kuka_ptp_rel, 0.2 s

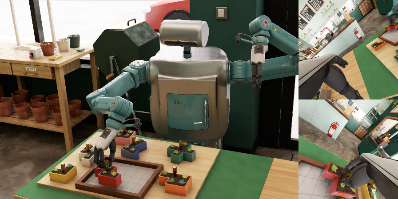R joints 89 29 -65 78 37 -94 72, 684 -238 107, 3 1 -100, 84 -55 3, 6, tips 16 36 124, 25 56 125, 7 58 124. L joints 136 71 -66 125 101 -107 56, 383 299 344, 1 0 -100, -100 -1 -1, 96, tips 15 12 123, 21 -106 124, 4 -106 125. Torso joints 210. Base. Camera 1916 227 861, -91 -21 -36, -21 98 -6

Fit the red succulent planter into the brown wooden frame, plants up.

R: PTP_REL {A1 -0.44, A2 0.36, A3 0.00, A4 0.84, A5 -0.12, A6 -0.12, A7 0.41}
R: GRIP(0.0)
